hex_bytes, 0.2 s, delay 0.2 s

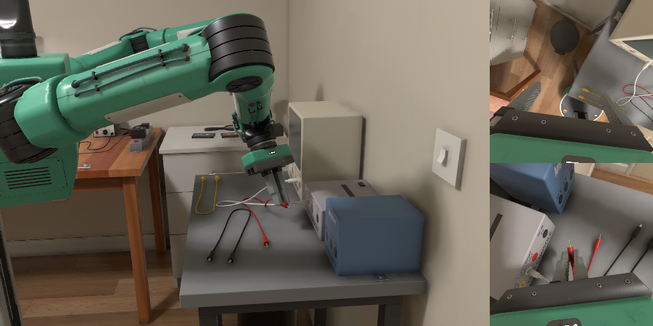R 73 388 938, 29 87 -41, -82 0 -58, 10. L -27 218 1420, 0 100 0, 33 0 -94, 110. Base. Camera 470, -1 30 95, 100 2 0

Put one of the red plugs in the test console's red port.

7B379B7F68DF80266FFFF800800800800800800000800800800
